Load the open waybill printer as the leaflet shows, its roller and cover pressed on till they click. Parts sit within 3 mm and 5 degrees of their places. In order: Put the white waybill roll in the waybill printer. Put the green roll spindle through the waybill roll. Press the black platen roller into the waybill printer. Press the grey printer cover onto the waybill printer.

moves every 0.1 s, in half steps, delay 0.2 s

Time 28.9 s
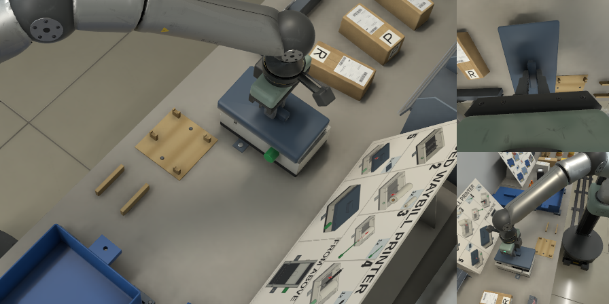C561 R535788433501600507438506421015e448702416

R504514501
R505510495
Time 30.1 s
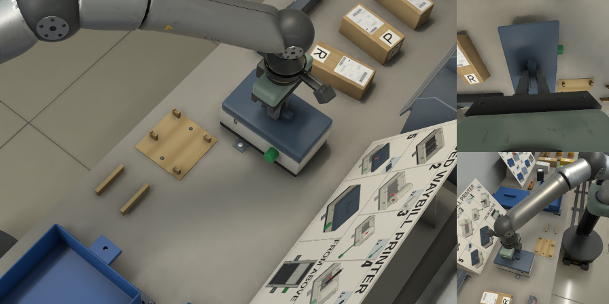C561 R536791434503600504438505422015e449705419

R500514498
R502526500
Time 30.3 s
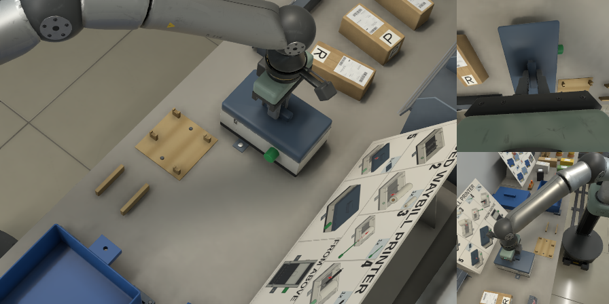C561 R536792434501600500438501422015e450707420

R502536500
R502538500
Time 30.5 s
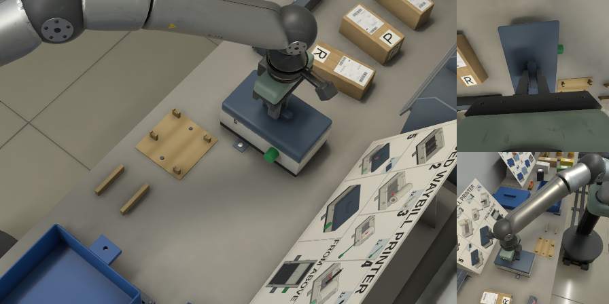C561 R537792434501600500438501422015e450708420

R500534500
R500516500
